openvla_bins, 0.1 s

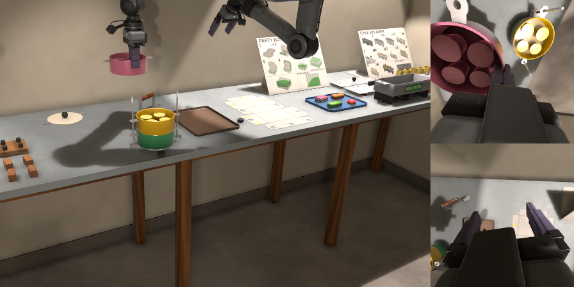R 20 -501 1941, -43 58 70, 71 -26 65, 94. L -294 -288 1582, -4 91 40, 50 37 -78, 5. Base. Camera 1469, 4 -91 -41

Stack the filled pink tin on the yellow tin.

128 128 128 128 128 128 255 138 134 118 128 128 128 0 128 128 128
